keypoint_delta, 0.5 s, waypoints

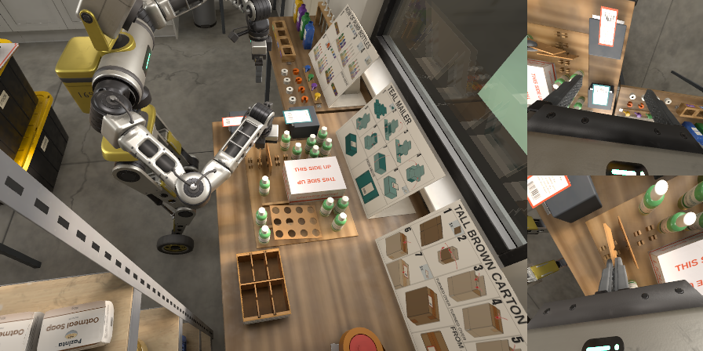R 17 800 653, 1 97 26, 100 0 -4, 2. L 2 654 893, 0 100 0, -8 0 100, 110. Base. Camera 948, 3 84 55, 100 -4 0

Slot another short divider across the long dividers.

R485469345540501498524501480 L500500500 B500500500
